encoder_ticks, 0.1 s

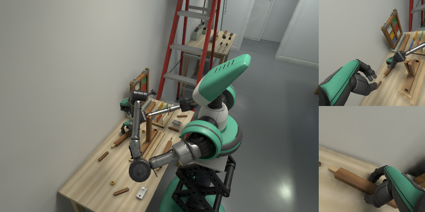R joints 49 17 -63 75 16 -59 74, 591 -2 30, 5 25 -97, 98 -18 1, 42, tips 15 18 125, 24 75 126, 6 75 126, -10 40 66, -22 39 60. L joints 68 47 -29 121 73 -102 27, 438 157 411, 1 0 -100, -87 49 0, 9, tips 15 -35 125, 24 -59 126, 6 -59 125, -10 -40 66, -22 -39 59. Torso joints 286. Base. Camera -33 886 1158, 30 -72 -62, -90 -43 5
2606,2236,1330,2902,2234,1382,2886,42,15,18,125,24,75,126,6,75,126,-10,40,66,-22,39,60,2827,2581,1718,3429,2877,887,2351,9,15,-35,125,24,-59,126,6,-59,125,-10,-40,66,-22,-39,59,286,0,0,2048

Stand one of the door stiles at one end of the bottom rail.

2599,2232,1328,2890,2226,1394,2889,42,15,18,125,24,76,126,6,75,125,-10,40,66,-21,39,60,2827,2581,1718,3430,2878,887,2351,9,15,-34,125,24,-59,126,6,-59,125,-10,-40,66,-21,-39,60,286,0,0,2048
